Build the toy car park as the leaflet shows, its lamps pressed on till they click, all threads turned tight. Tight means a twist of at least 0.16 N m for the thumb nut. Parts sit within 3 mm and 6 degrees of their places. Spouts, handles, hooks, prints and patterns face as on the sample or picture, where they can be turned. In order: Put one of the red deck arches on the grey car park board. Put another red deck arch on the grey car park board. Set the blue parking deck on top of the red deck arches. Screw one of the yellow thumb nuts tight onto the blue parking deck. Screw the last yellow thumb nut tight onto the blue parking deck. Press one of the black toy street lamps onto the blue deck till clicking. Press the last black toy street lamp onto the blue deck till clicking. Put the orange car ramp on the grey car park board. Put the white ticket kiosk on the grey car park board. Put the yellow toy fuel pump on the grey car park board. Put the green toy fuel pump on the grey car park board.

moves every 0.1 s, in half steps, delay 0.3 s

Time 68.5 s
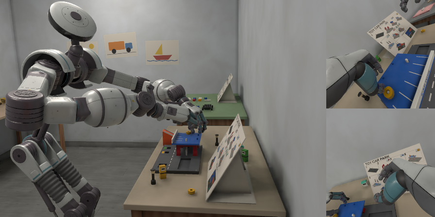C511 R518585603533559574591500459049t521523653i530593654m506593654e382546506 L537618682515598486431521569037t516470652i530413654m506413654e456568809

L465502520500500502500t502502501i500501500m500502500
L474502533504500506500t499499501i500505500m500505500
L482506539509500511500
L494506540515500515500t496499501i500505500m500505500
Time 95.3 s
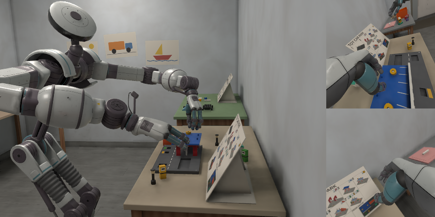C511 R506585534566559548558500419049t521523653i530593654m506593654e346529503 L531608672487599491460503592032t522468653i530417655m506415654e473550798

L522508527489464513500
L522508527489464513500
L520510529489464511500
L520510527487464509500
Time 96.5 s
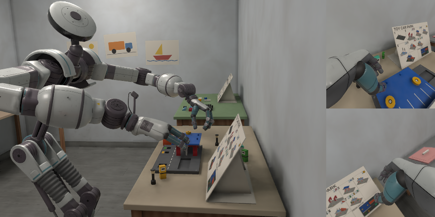C511 R506585534566559548558500419049t521523653i530593654m506593654e346529503 L544614687484586452407502536034t522469653i530415655m506415654e458553813

L516510529482464503500
L516512527482464503500
L516512527484464501500
L516512527484464499500
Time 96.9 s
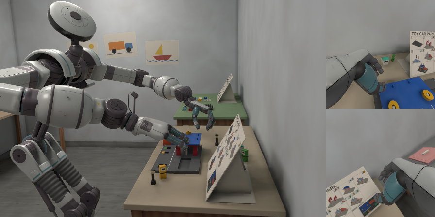C511 R506585534566559548558500419049t521523653i530593654m506593654e346529503 L548615692493581441401502514034t522469653i530415655m506415654e454555816

L516514527484464499500
L516514527482464499500
L517514525482464497500e472546500
L518516527484464495500
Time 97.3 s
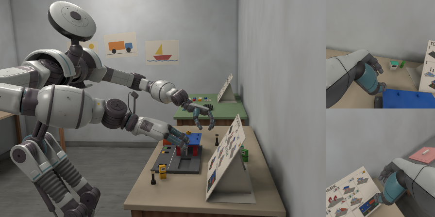C511 R506585534566559548558500419049t521523653i530593654m506593654e346529503 L552617697509573432401501489034t522469653i530415655m506415654e448562818

L520518531484464493500
L526528538484468493500
L532534542486472495500
L530534538492482498500
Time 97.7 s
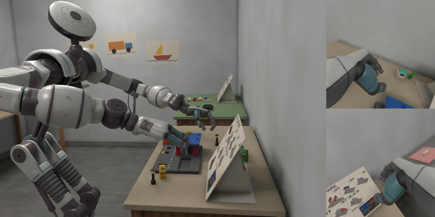C511 R506585534566559548558500419049t521523653i530593654m506593654e346528503 L557619703528564429407501464034t522469653i530415655m506415654e442571819

L522528527498492498500
L513516515
hold
hold
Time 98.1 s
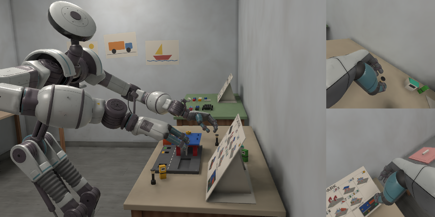C511 R506585534566559548558500419049t521523653i530593654m506593654e346528503 L563625711541558429413500450034t522469653i530415655m506415654e438581817

hold
hold
L506514494e508504492
L513528487
L517542479
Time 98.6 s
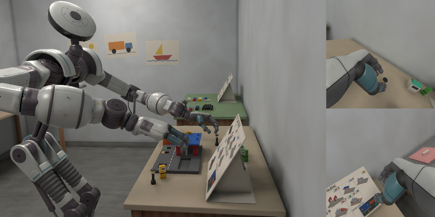C511 R506585534566559548558500419049t521523653i530593654m506593654e346528503 L564626712541558430414501450034t522469653i530415655m506415654e437582816

L515544475t500499500i500502500m500501500
L513542475t500496500i500505500m500505500
L511532479500498500500i500505500
L507520488i500505500m500505500
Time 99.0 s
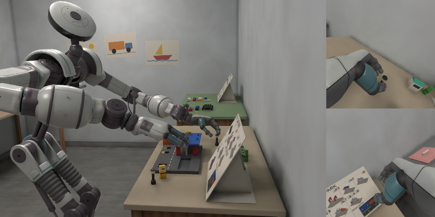C511 R506585534566559548558500419049t521523653i530593654m506593654e346529503 L566632709541558429413501450034t522469653i530415655m506415654e439585813

Lt500497500i500505500m500505500
L500500502500500500500t500497500i500505500m500505500
Lt500497500i500505500m500505500
Lt500497500i500505500m500505500
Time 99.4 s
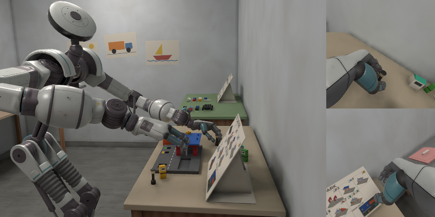C511 R506585534566559548558500419049t521523653i530593654m506593654e346529503 L568638705542558430414500449023t522465653i530422655m506422654e441591808

Lt500496500i500505500m500505500
Li500506500m500505500
Lt499496500i500506500m500505500
Lt499499501i500506500m499500500
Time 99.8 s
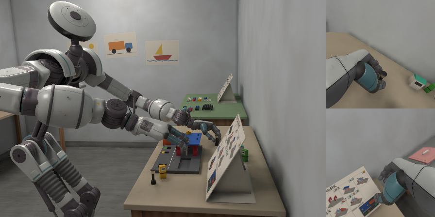C511 R506585534566559548558500419049t521523653i530593654m506593654e346529503 L568638705542558430414500449014t522462653i530427655m506427655e441591808

Lt500497499i500502499m500500499
Lt501493498i500503498m500501499
Lt501491497m500502499
L500498500t501493498
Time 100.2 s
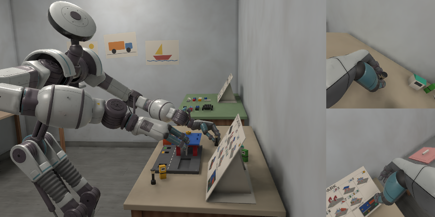C511 R506585534566559548558500419049t521523653i530593654m506593654e346529503 L568638705542558430414500449009t521461654i530433655m506430655e441590808

L500482498i499504498e506486506
L496462496e509476513
L483436485500504500500i500505498m501503499e507466518
L466422472500508502500t500494498e505462522
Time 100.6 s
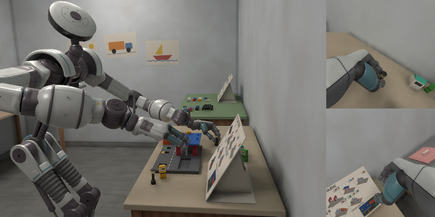C511 R506585534566559548558500419049t521523653i530593654m506593654e346529503 L568638705542558430414500449007t522458653i530431655m505430654e441590808

L450416457500512500500t500492498i500506498m500504498e503460522
L437428448500514500500e503466520
L429436440500516502500t500491498i499507498
L427444438500516502500
